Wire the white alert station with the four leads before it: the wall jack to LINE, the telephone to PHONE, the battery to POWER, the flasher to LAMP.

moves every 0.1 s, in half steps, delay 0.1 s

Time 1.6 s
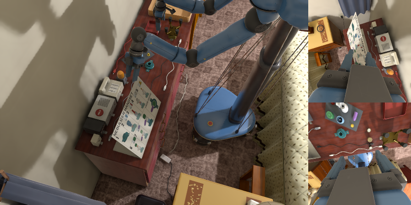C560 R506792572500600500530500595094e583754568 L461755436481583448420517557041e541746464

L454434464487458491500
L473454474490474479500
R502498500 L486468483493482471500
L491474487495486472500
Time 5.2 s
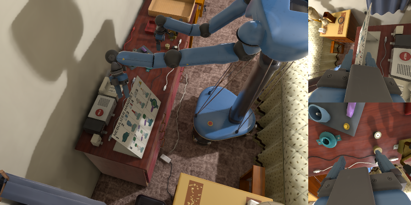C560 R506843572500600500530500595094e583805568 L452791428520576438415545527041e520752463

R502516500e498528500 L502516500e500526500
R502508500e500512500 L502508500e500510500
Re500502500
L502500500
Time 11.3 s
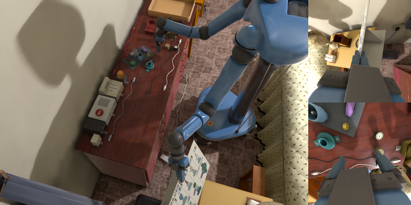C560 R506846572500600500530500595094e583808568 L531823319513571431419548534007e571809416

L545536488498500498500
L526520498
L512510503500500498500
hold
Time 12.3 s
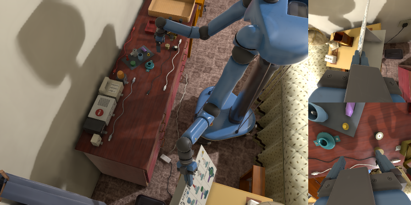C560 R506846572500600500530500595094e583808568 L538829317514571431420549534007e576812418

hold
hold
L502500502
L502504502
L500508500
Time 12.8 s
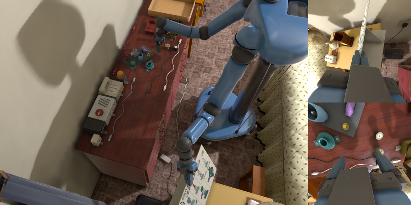C560 R506846572500600500530500595094e583808568 L538829317513571431420549534007e576812418

L500510500
L502508502500500498500
L502508502
L500508502
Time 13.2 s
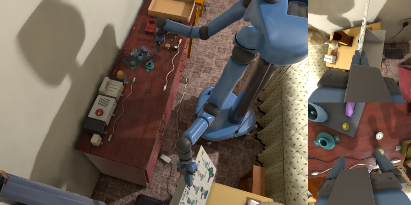C560 R506846572500600500530500595094e583808568 L538832317514571431420549534007e576813419

L500510502
L500498500
L504496500500500500500
hold
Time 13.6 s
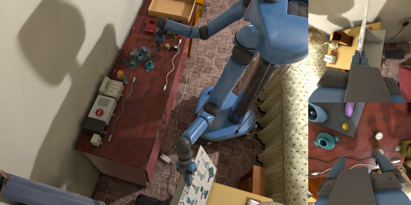C560 R506846572500600500530500595094e583808568 L538832317514571431420549534007e576813419

L502498500
hold
hold
L500498500500500500533
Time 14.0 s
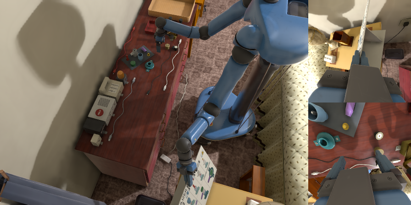C560 R506846572500600500530500595094e583808568 L538832317514571431420550534007e576813419

hold
hold
hold
hold
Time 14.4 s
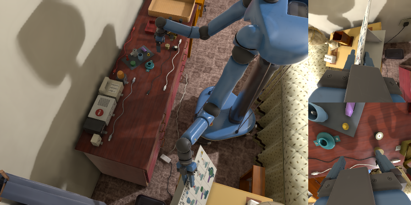C560 R506846572500600500530500595094e583808568 L538832317514571431420549534040e576813419

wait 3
L502500500
hold
L502502500
hold
hold
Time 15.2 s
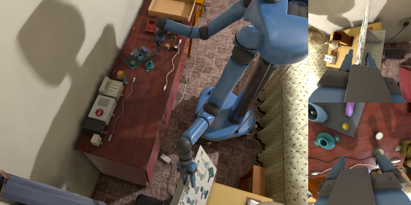C560 R506846572500600500530500595094e583808568 L538832317514571431420549534040e576813419

hold
R500498502500502500460 L499492506500500500490
R502498504498506500460 L495482515
R505496508498512502460 L485462530502500502500
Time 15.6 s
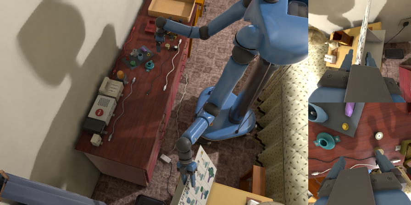C560 R506846573500600499532501595094e583808568 L538830319514571431420549534040e576813419

R507494511496520504500 L472444547
R507492513496526504460 L461454578506498503500
R510492517496530504460 L458474604511496505500
R508492517494532505466 L459490618511496505500
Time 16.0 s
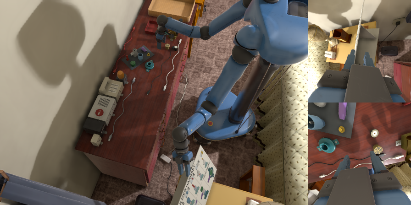C560 R508844576496600497552505585042e585810570 L529821338512575435418545536030e572814424

R508492517495532507500 L461500622511498505500
R508492517497530508500 L463508622513498507500
R508492517497530510500 L464510624513498507500
R508490517497530510500 L461512622507498513500
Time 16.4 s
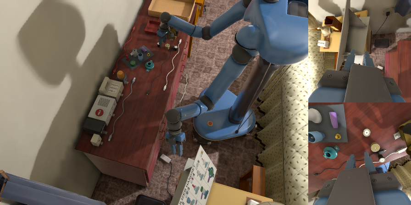C560 R509842579489599496569511572030e589813572 L522822363510580441416538538030e571818436

R508492517497530508500 L459514622504498520500
R508492517497532508500 L457516621504498524500
R508492519497532506500 L455516621507500527500
R508490519498532504500 L455518621509500527500
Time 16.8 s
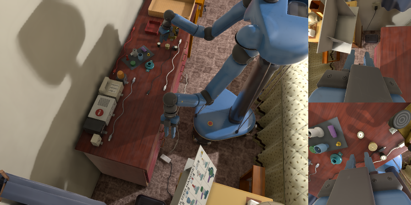C560 R511840583482598497583517553030e593816573 L512825390496582443410522539030e575823448

R510490519498532504500 L455520621510502525500
R510492519498532504500 L453524621514502523500
R510492519498530504500 L453524621516502519500
R508490519501530506500 L453524621517504514500
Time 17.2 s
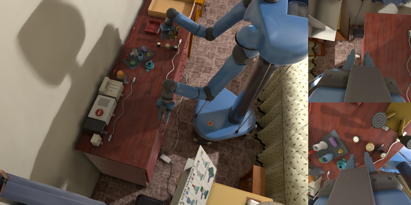C560 R513839588478598501593520531030e596817574 L503830417481585451409503541030e579825456

R508490519501532506500 L453526623519506512500
R510492519500532504500 L455526623519504510500
R510492519500532504500 L455524623521504506500
R510490519500532504500 L455524623520506502500
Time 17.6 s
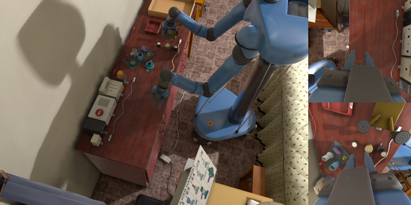C560 R515837592475597507597524507030e598818574 L493835444474590464410491543030e576824463

R510490521503532506500 L457522623518504498500
R510492521503532506500 L459522622518504494500
R510492521503530506500 L459522622515504493500
R510490519503530506500 L459522622513504489500
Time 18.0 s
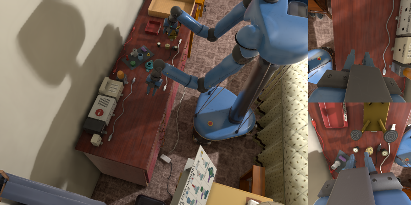C560 R517835597474595515594528484030e600819574 L484840471476594476411489544030e568820470

R508490519505532506500 L461522622510504483500
R508492519505530506500 L465522616508502479500
R510492517505528506500 L468522606506502477500
R509492515504524504500 L472518587505502487500
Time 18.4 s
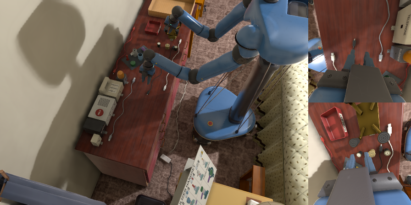C560 R519833601474594524587533463030e601820573 L477845496491598481411501546030e555810481

R507494511502516502500 L476512567506500497500
R505496506500510502500 L486508540506500501500
R502498502 L494502517
R502498500502502500500 L499502506
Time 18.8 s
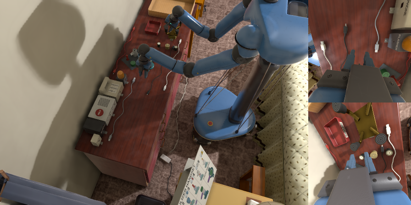C560 R520832603475593527583535456030e601820573 L474847506492598484411500546030e551805486

R500500500
hold
hold
hold
B502505502
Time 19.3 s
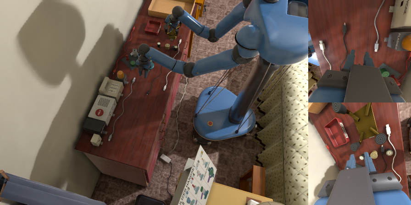C560 R520832603475593528583535456030e601820573 L473847506492598484411500546030e551805486

B506514504
B511524507
B515533511
B518541514
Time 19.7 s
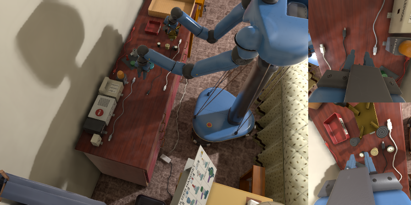C560 R514832595475593527583535457030e592820564 L469846498492598484411500545030e544805476

B521548515
R500498498 B523552517
B524556518
B525559519
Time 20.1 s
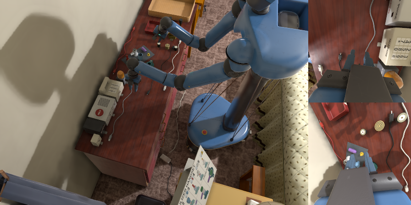C560 R493832570474593526585535462030e573820542 L453847470493598484408500540030e530805452

B525560520
B525559520
B524557519
B523553517
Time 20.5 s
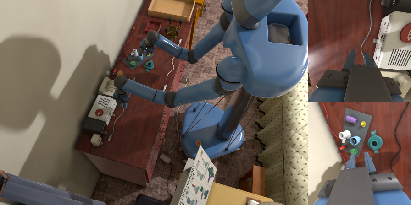C560 R470832538472593524588535467030e552820515 L437847436494598484406500534030e515805422

B521548515
B518541513
B515533511
B511524509
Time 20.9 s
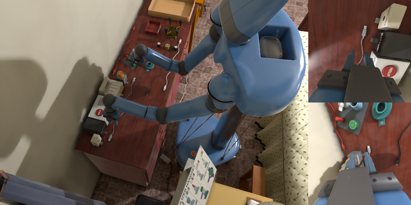C560 R455832512471593523589535471030e538820496 L425847410495599484405500530030e505805401

B507516506
R505498506498500500500
hold
hold
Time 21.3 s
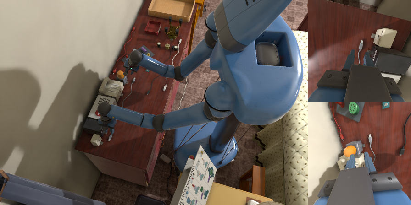C560 R451832505471593522590535472030e535820492 L423847402495599484404500529030e503805397

hold
hold
hold
hold
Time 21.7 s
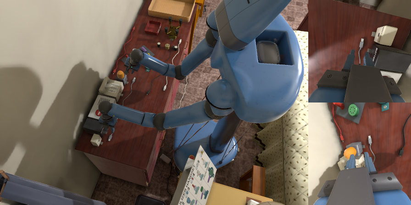C560 R451832506471593522589535472030e535820492 L423847403495598483404500529030e503805397

R500500500
hold
hold
R504508498500500496500 L500502500
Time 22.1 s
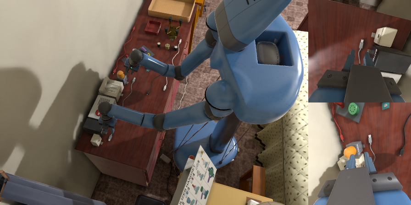C560 R451832506471593522589535472030e535820492 L423847402495598483404500529030e503805397

R510522495501500490500 L500506498
R512548497500500480500 L500512498
R510570499499500470500 L500516498
R504572500501500468500 L500516498
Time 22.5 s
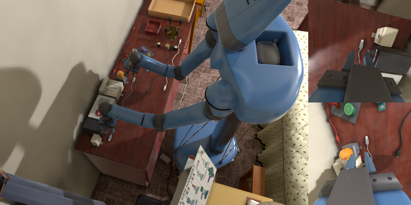C560 R453840505482596522593524472030e534819491 L423849402495598483404500529030e503805396

R500562498501500470500 L500514498
R500540498500500478500 L500510498
R502520498499500490500 L500506498
hold
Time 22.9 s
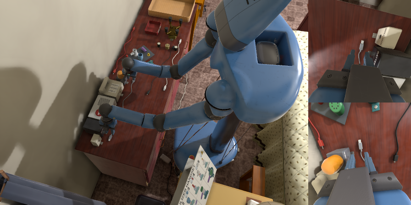C560 R453852505501597522596505472030e529816491 L423852402495598483404500529030e503806396

R502502500500500500500
hold
hold
R500498500
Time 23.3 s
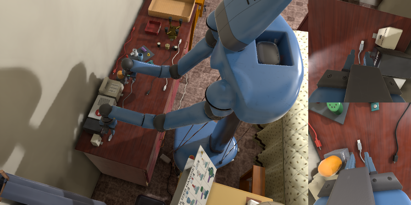C560 R453852505502597522596505472030e529816491 L423852402495598483404500529030e503806396

hold
L500498498
L498498498
hold
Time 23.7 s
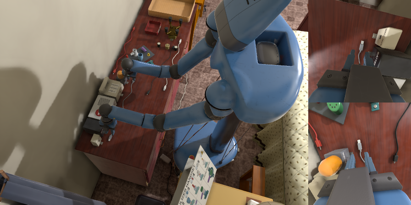C560 R453852505502598522596505472030e529816491 L422852402495598483404500529030e503805396

hold
hold
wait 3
R502506504500500498494 L500506500
R503518508 L500518500
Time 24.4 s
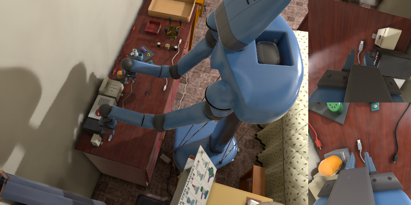C560 R453853505502598522596504472030e529816491 L422852401495598483404500529030e503805396

R503538514500502496500 L500540500
R506554520499504494500 L498556500500502500500
R506556518500502496500 L496558496
R505550514500500498500 L497550492
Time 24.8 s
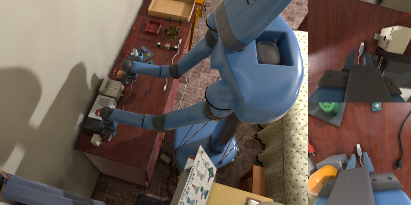C560 R454864509506597522595501470024e530817493 L422864401495598483404500529030e503806396

R505532508 L499534494
R502514504 L500516496
L500510498
R500508502
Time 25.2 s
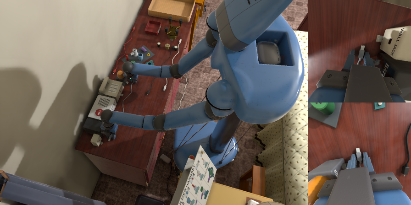C560 R455867510506597521595501470024e530817493 L422867401494598484404499529030e503805396

R500508502502500498476 L500510498500500500470
hold
hold
hold
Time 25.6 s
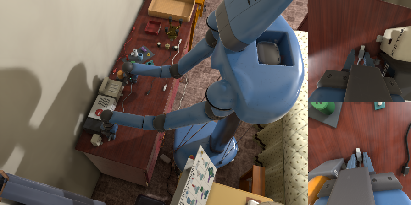C560 R455867510506597522595500470024e530817493 L422867400495599484404500529023e503805395

hold
hold
L498510498498500500500
hold
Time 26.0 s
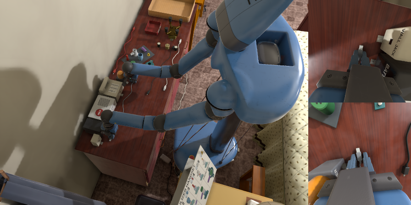C560 R455867510507597522595500470020e530817493 L422867400495599484404500529013e503805395

R498508502500500500500
hold
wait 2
R496502500 L498502500
R495490494500498500500 L496492498500502500500
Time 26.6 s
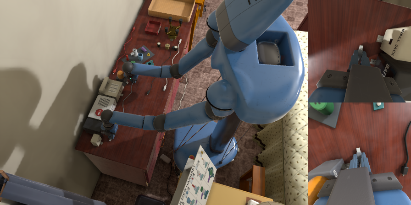C560 R455867510507597522595500470013e530817493 L422867400495599484404500529013e503806396

R494468478500488500500 L493474493500512500500
R494450460500476500500 L495460484500524500500
R492450440500462500500 L494460476500540500500
R491462425500448500500 L492468475500552500500
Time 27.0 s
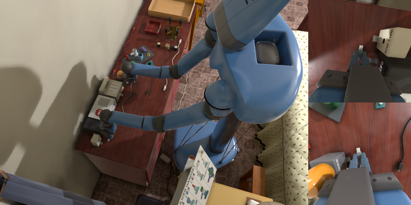C560 R453859501503597522599500488013e530817490 L420860397492598485412500547013e504807394

R486478415500442500500 L491476473500556500500
R484490413500442500500 L491480473500558500500
R480496414500442500500 L491484469500558500500
R476498412500442500500 L493488467498558500500
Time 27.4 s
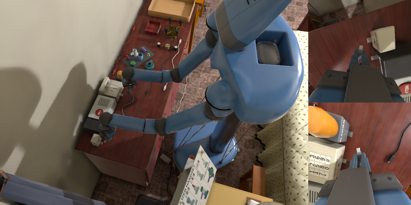C560 R450856485494597522596500527013e530817483 L418856392486598489436500577013e505808389

R472498412498442500500 L495490466498558500500
R470496414498442500500 L495492466500558500500
R466494417500444500500 L491492467500558500500
R464494417500444500500 L489492469500556500500
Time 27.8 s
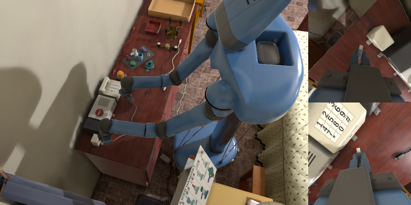C560 R443855465485597517575499567013e526813476 L417854384483598496476500597013e506809385

R462494419498444500500 L485494471500554500500
R463494427498448500500 L481496474500552500500
R468494443500458500500 L484496479500544500500
R476496458500468500500 L489498487500532500500
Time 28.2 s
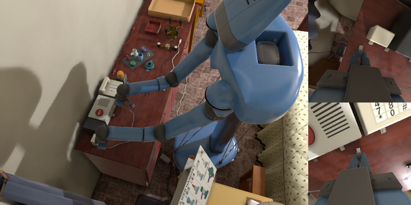C560 R435854448480597510542499591013e520807469 L413853378483598503516500599013e502806380

R486498475498480500500 L493498493498518500500
R493498489498492500500 L498498496498508500500
R498498496500498500500 L500498500500504500500
hold
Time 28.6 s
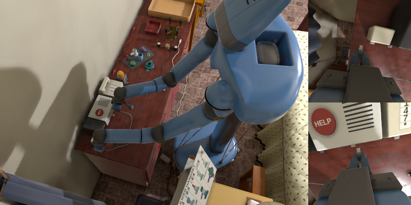C560 R432853443479598507530500596013e518804468 L412853377483598505529500596013e501804379

hold
hold
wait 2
R500500496 L501498506
R497502488 L501500514
